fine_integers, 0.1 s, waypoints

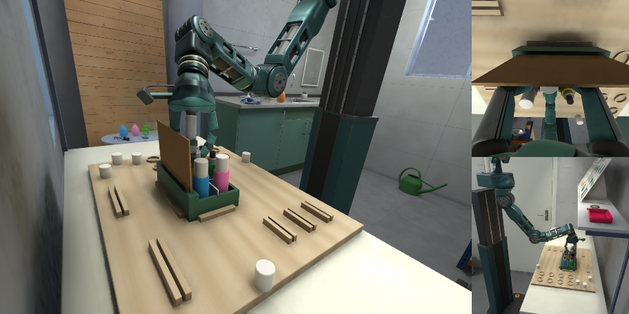R 494 276 992, -2 1 -100, -16 -99 0, 23, tips 0 -21 153, 15 9 152, -18 10 153. Base. Camera 536 728 1158, -27 -89 -35, -96 27 8
49395,27554,99228,-31257,2571,248,2282,0,-2071,15261,1525,881,15231,-1802,1040,15297,0,0,0

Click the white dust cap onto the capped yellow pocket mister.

49399,27559,97921,-31249,2566,225,752,0,-1162,14946,382,213,14693,-1111,630,15051,1,0,0
